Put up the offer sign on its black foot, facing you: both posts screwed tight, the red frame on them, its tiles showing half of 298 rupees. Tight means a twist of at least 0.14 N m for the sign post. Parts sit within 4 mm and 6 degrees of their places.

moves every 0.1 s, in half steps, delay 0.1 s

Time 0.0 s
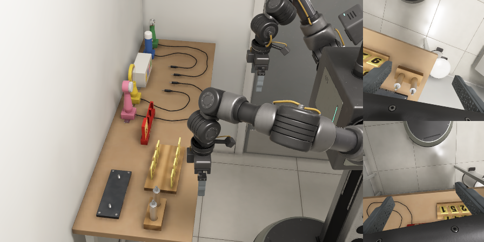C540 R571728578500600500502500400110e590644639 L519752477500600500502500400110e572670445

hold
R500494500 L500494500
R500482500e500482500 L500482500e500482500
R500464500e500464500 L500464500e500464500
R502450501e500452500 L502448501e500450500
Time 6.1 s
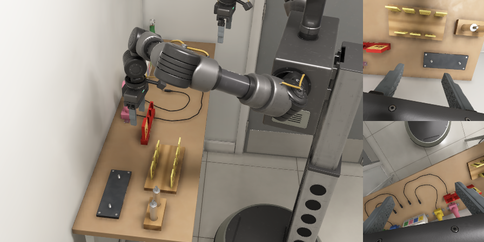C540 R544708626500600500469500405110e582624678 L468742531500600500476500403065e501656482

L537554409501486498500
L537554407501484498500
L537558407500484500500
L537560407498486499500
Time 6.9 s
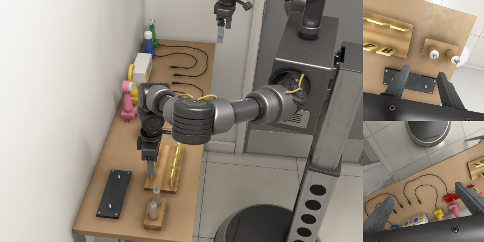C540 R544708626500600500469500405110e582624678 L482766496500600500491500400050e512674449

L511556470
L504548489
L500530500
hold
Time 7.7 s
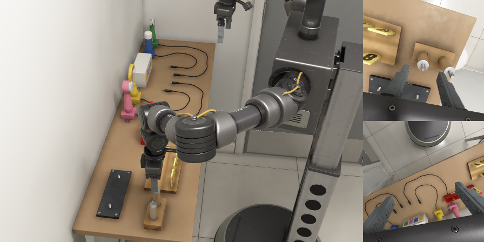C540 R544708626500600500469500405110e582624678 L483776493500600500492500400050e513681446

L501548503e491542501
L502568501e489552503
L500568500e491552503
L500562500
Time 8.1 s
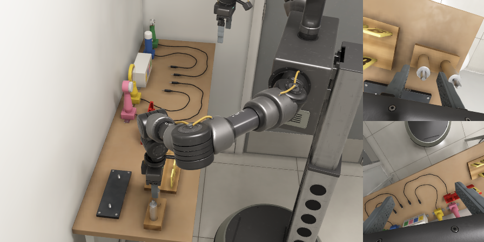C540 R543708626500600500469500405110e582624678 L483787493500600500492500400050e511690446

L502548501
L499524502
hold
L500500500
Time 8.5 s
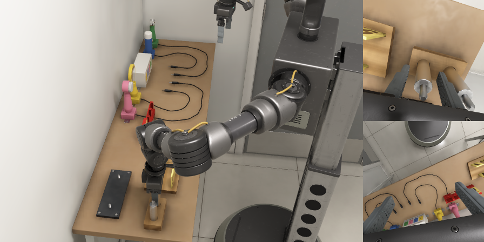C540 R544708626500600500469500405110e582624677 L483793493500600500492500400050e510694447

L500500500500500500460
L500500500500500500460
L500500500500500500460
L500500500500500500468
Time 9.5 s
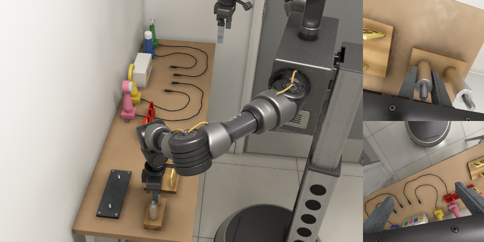C540 R543708626500600500469500405110e582624677 L484792493500600500492500400024e510693447

L491438508500498500500
L482432517500496500500
L460434536500494500500
L440442553498492499500
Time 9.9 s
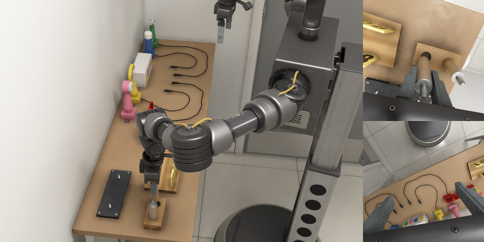C540 R544708626500600500469500405110e582624677 L480780496500600500495500400024e509688449

L425452565498490499500e450464574
L419458571499488502500e449468585
L419464571499490502500e452476586
L420470569500490500500e454484593
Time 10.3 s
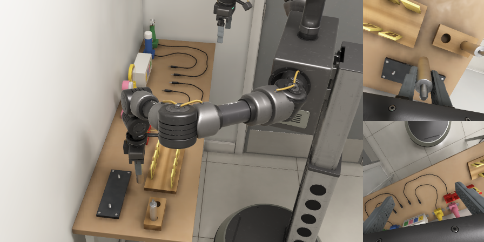C540 R543708627500600500469500405110e582624677 L464771510500600500502500400024e499682464

L420476569500490500500e460486594
L420484569501488503500e463492599
L431500560499490502500
L448518547499492502500
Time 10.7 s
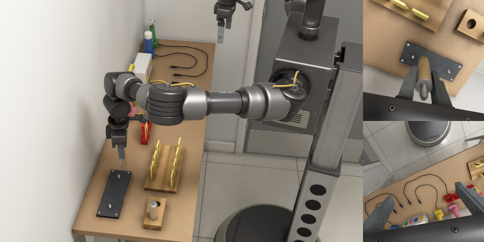C540 R544708626500600500469500405110e582624677 L449768523501600500509500400024e492680484

L471534525
L489542507
L499532497
L501518498
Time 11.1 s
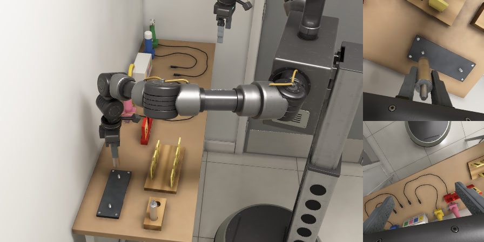C540 R543708626500600500469500405110e582624678 L445775526500600500511500401024e489685489

hold
L502502501
hold
hold
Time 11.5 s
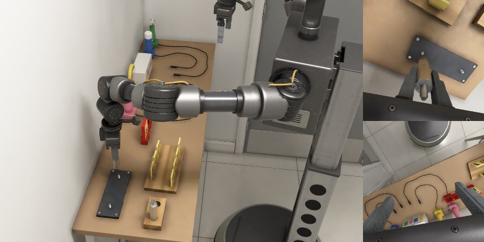C540 R544708627500600500469500405110e582624678 L445776526500600500511500401024e489686489

hold
hold
hold
L501516503
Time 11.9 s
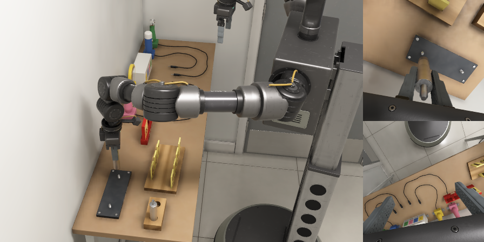C540 R544708626500600500469500405110e582624678 L445777526500600500511500401024e489686489

L503536505
L505548506
L503546503
L504536501
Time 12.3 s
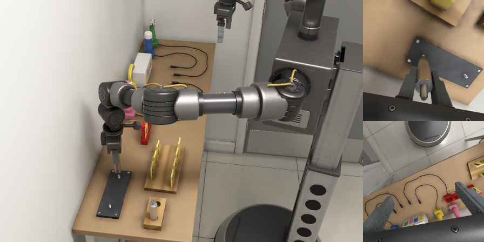C540 R543708626500600500469500405110e582624678 L446785527500600499511499401024e489691490

L502526501502500501500
L501518503
L500516500
L500514500
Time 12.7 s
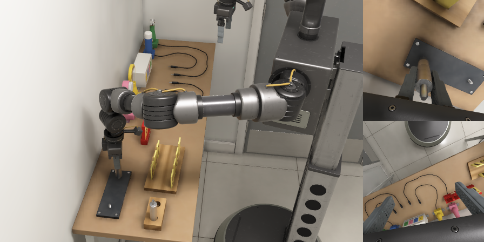C540 R544708626500600500469500405110e582624678 L446789527500600500511500401024e488694490

L500514500
hold
hold
hold
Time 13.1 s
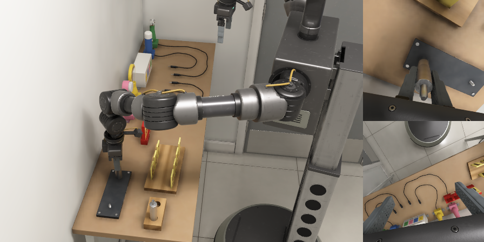C540 R544708626500600500469500405110e582624678 L446791527500600500511500401024e488695491

hold
L500504500500546500500e500490506
L500504500500592500500
L500504500500618500500
L500504500500622500500e499490504
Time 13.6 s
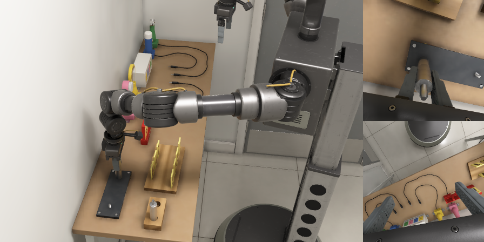C540 R544708626500600500469500405110e582624677 L446791527500600500473500404024e488693492

L500504500500622500500e499498502
L501504498500624500500e500502500
L501504498500624500500e500502500
L501504498500624500500e501504504
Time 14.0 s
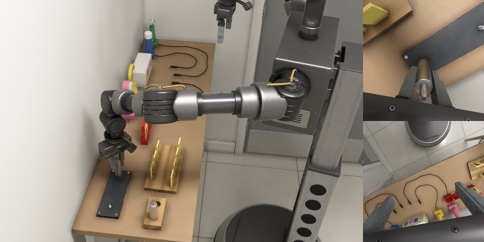C540 R544708626500600500469500405110e582624678 L446791527500600500410500456024e488692492

L501504498500624500500e500502500
L499504497500622500500
L499504497500622500500e500504500
L499504497500624500500e501510498
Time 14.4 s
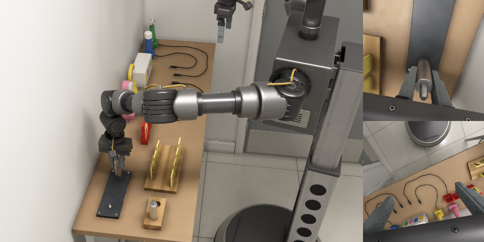C540 R544708626500600500469500405110e581624678 L446791527500600500407500537024e488692493

L498504499500622500500
L498504499500624500500e499498502
L498504499500622500500e499498502
L498502499500622500500e501506498
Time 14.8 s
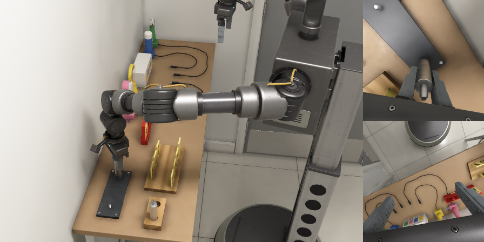C540 R544708626500600500469500405110e582624678 L446791527500600500465500594024e488692493

L498502499500622500500e501508498
L498502499500622500500
L498502499500624500500e499496502
L497502501500624500500e499500502
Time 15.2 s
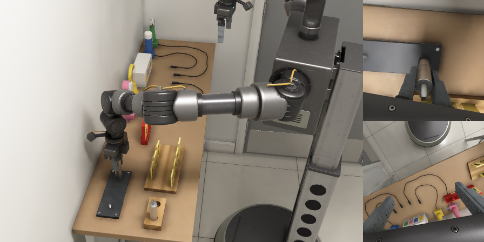C540 R544708626500600500469500405110e582624678 L446791527500600500546500589024e488692492

L497502501500624500500
L497502501500622500500e500502500
L497502501500622500500e500506500
L497502501500622500500
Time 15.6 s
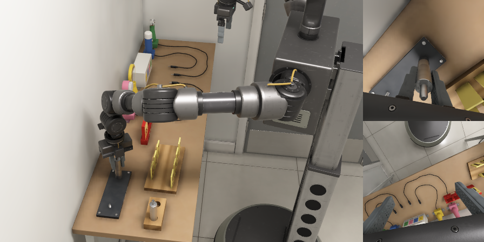C540 R544708626500600500469500405110e582624677 L446791527500600500597500525024e488692492

L499502502500622500500
L499502502500614500510
L499502502500574500500
L499502502500524500500
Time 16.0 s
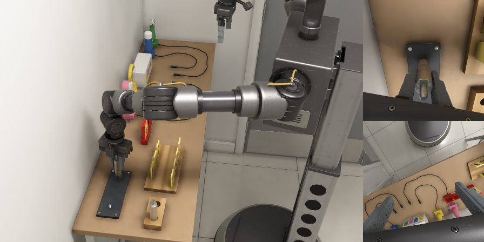C540 R544708626500600500469500405110e582624678 L446791527500600500586500449024e488689494

L499502502500458500500
L500500500500408500500
L501500498500382500500
L501500498500378500500
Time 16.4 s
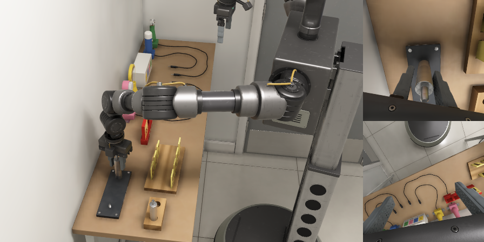C540 R544708627500600500469500405110e582624678 L446791527500600500598500480034e488692493

L501500498500378500500
L500500500500378500500
L500500500500378500500
L502500501500378500500
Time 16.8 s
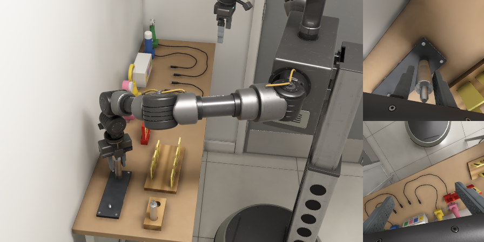C540 R544708626500600500469500405110e582624678 L446791527500600500580500560034e488697490

L500500500500378500500e501514496
L500500500500376500500
L500500500500378500500e500500500
L502500501500380500500
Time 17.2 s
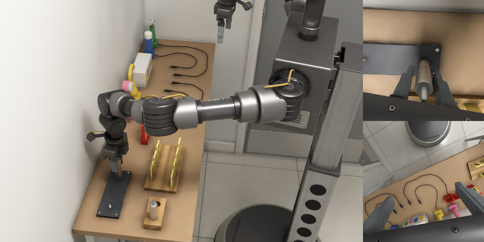C540 R544708626500600500469500405110e582624677 L446791527500600500509500600034e489700490

L502498501500378500500e497496501
L502500501498376499500e501502504
L500498500500378500500e497496501
L500502500500378500500e499496502
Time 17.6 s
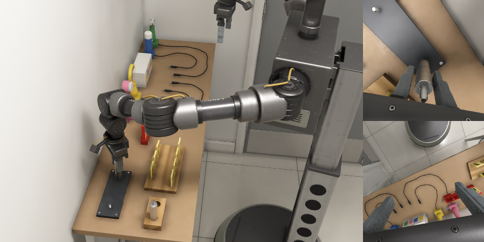C540 R544708626500600500469500405110e582624678 L446791527500600500432500574034e489700490

L500498500500378500500
L502500501500378500500e500500500
L500500500500378500500
L500500500500378500500e497498501
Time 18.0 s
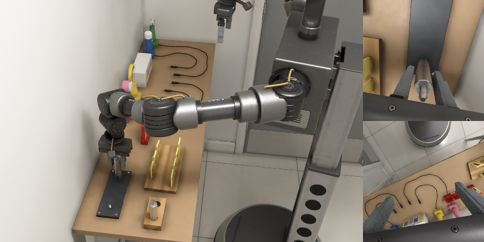C540 R544708626500600500469500405110e582624678 L446791527500600500400500500034e489700490

L500500500500376500500e499496502
L500498500500378500500e500496500
L502500501500378500500e500500500
L502502501500378500500e500500500
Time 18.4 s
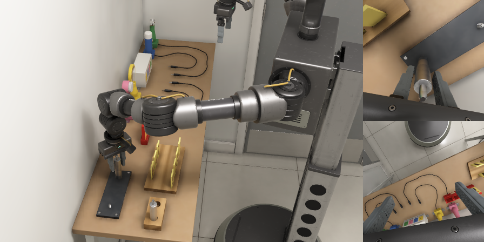C540 R544708626500600500469500405110e582624678 L446791527500600500433500426034e489700490

L500500500500378500500
L500500500500386500466
L500498500500424500500
L500498500500478500500
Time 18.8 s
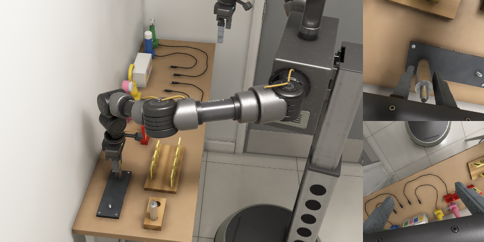C540 R544708626500600500469500405110e582624677 L446791527500600500506500400034e489702489

L501500498500542500500
L500500500500592500500e501478504
L500500500500616500500
L500500500500622500500
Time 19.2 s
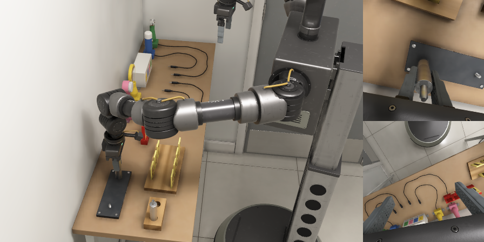C540 R544708626500600500469500405110e582624678 L446791527500600500472500404024e489699490

L500500500500622500500
L500500500501624498500
L500500500500622500500e499474510
L500500500500620500500
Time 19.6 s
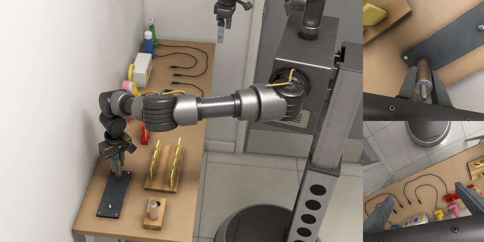C540 R544708626500600500469500405110e582624678 L446791527500600500410500457024e488695491

L500500500500622500500
L499500497500624500500e500488506
L498500499500624500500e500500500
L498500499500622500500e501510498
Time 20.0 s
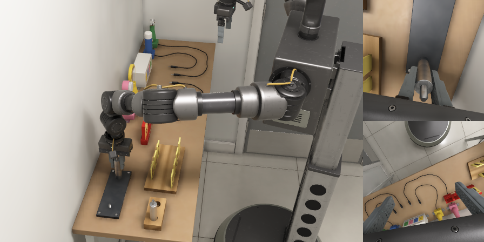C540 R544708627500600500469500405110e582624678 L446791527500600500407500538024e488692492

L498500499500620500500
L498500499500622500500e499498502
L498500499500624500500e500502500
L498498499500622500500
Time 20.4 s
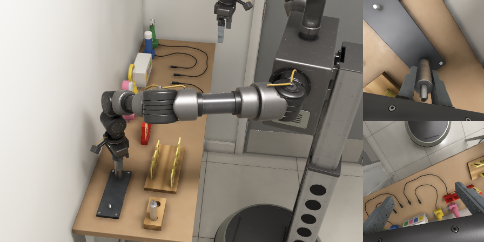C540 R544708626500600500469500405110e582624678 L446791527500600500466500594024e488692492

L498498499500622500500e500500500
L498498499500622500500e500502500
L498498499500622500500
L497498501500622500500e499500502
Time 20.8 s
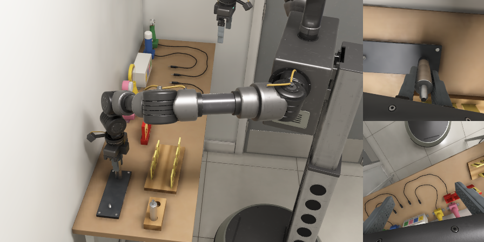C540 R544708626500600500469500405110e582624677 L446791527500600500546500589024e488692492

L497498501500622500500
L497498501500624500500e499500502
L497498501500622500500e499502497
L497498501500616500500
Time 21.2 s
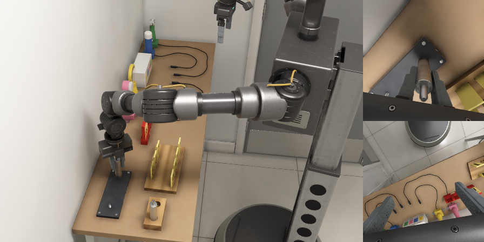C540 R544708626500600500469500405110e582624678 L446791527500600500597500525024e488692492

L499498502500576500500
hold
L499498502500506500500
hold
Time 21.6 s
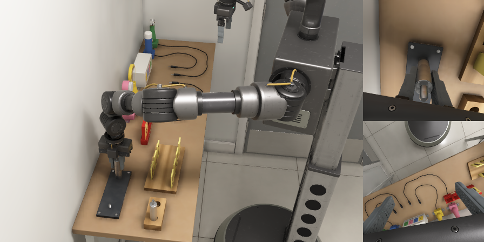C540 R544708626500600500469500405110e582624678 L446791527500600500598500481024e488691493

hold
L499498502500454500510
L499498502500406500500
L499498502500380500500
